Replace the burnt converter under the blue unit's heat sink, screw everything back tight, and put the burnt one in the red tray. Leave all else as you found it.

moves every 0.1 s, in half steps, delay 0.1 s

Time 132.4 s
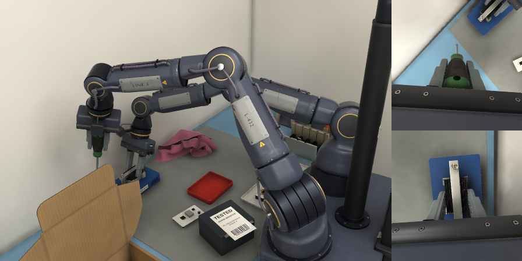C531 R438720554477593470421500562036e527646559 L423667516478596519598522505032e513601490

hold
hold
R503498499500500500514
hold
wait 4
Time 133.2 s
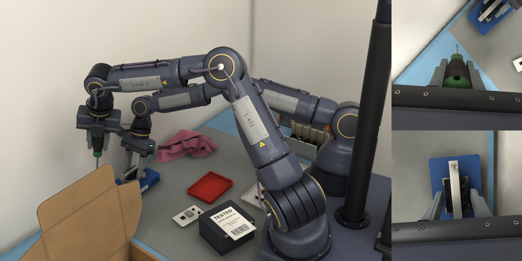C531 R437719554477593470421500562050e527646559 L423667516478596519598522505032e513601490

R506488501
R511468509
R527448513
R553438512e545418535
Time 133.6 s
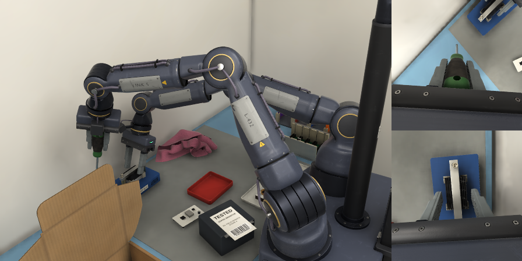C531 R440714555477593470421500562050e529640561 L423667516478596519598522505032e513601490

R579444504
R601468489503502499500
R610492478 L506500510498500499500
R612502474502500497500 L511504529496500495500
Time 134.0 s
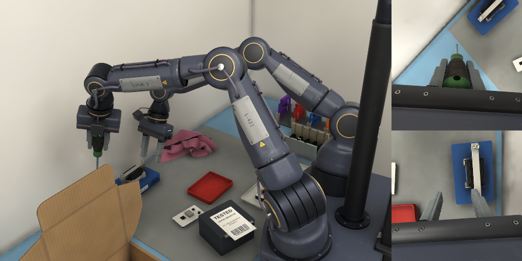C531 R459706554476593472422499562050e544618567 L424667517478596519598521505032e513601490

R611502476 L518510557490498490500
R612502474502502497500 L527516582487498483500
R613500475 L532520597485498482500
R612500474e563454504 L531520594485498482500
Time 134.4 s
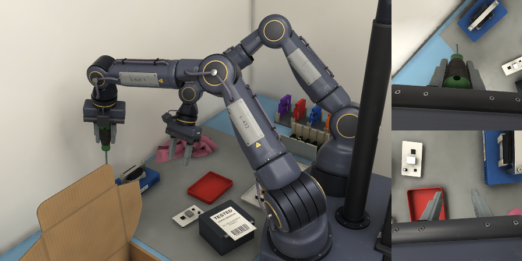C531 R482707549477594474423499563050e558604568 L428670533488599509599511505032e508611499

R613500472500500496500e564460502 L526524575488500484500
R610500473502502497500e560462495 L516530541493500492500
R613500472502502497500 L507526516
R613498472
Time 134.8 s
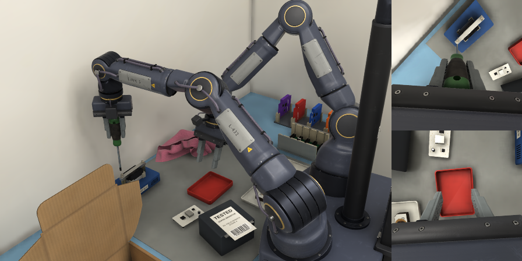C531 R505707544478594475423499564050e572595567 L431677544496600503600504505032e503622503

R609500475502500497500
R607502474
R606512476 L501498498
R599526476501502498500
